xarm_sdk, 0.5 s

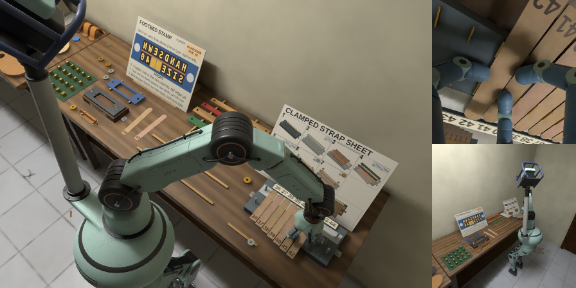R 300 -464 855, 0 2 -100, 0 100 2, 30, tips 0 -26 133, 18 12 132, -18 12 132. Base. Camera -245 -525 1954, 48 39 -79, 63 -77 0
arm.set_servo_cartesian([300.1, -463.6, 854.6, 178.6, 0.0, 179.9])
arm.set_gripper_position(178)
arm.move_thumb(0.0, -25.7, 133.1)
arm.move_index(18.4, 11.5, 131.9)
arm.move_middle(-17.7, 11.7, 131.8)
base.move(0.0, 0.0, 0.0)

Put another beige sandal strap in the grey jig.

arm.set_servo_cartesian([300.6, -463.6, 854.6, 178.6, 0.0, 179.9])
arm.set_gripper_position(210)
arm.move_thumb(0.0, -29.7, 132.3)
arm.move_index(21.9, 13.5, 131.7)
arm.move_middle(-20.4, 13.7, 131.6)
base.move(0.0, 0.1, 0.0)
